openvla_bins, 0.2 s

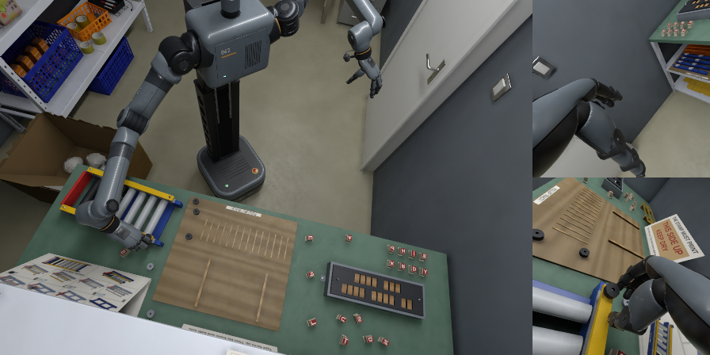R -478 234 1031, -9 42 90, 84 52 -15, 35, tips 17 22 123, 26 77 125, 6 71 125, -13 40 67. L 413 -390 1177, -9 43 90, -85 -51 15, 96, tips 17 13 122, 29 -106 123, 6 -107 125, -18 -107 121. Base. Camera 1178, 9 -43 -90

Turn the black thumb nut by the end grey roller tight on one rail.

151 136 126 128 128 128 85 128 128 128 128 127 128 128 128 128 128 128 128 128 128 128 128 128 128 255 128 128 128 128 128 128 128 128 128 128 128 128 128 128 128
